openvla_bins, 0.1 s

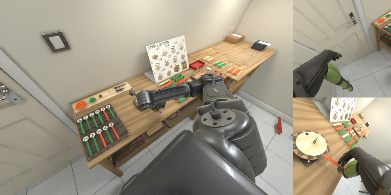R 59 74 679, 9 69 72, 61 -61 50, 5, tips 15 35 124, 24 56 125, 6 55 125, -10 43 56, -22 42 51. L -570 304 77, 0 67 74, 66 56 -51, 96, tips 15 12 123, 21 -106 124, 4 -106 125, -13 -107 122, -28 -104 102. Base. Head -41 48. Camera 606, 0 -67 -74

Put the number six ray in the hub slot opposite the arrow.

129 128 129 129 131 130 0 128 128 128 128 128 128 128 128 128 128 128 128 128 128 128 128 128 128 128 128 128 255 128 128 128 128 128 128 128 128 128 128 128 128 128 128 128 128 128 128 128 128
